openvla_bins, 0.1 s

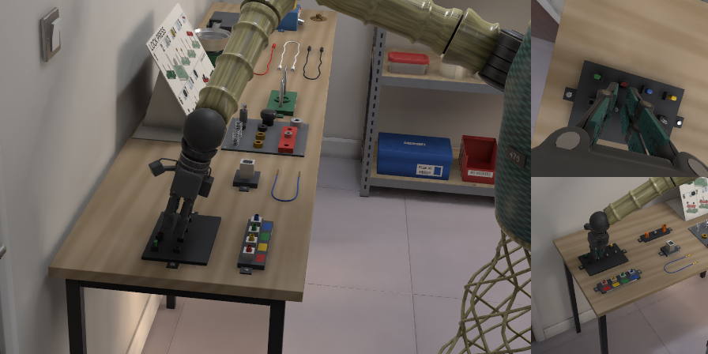R -192 100 1864, -31 84 45, 11 -43 89, 17. Base. Camera 962, 5 -90 -44

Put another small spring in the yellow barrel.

128 128 128 128 128 128 39 128 128 128
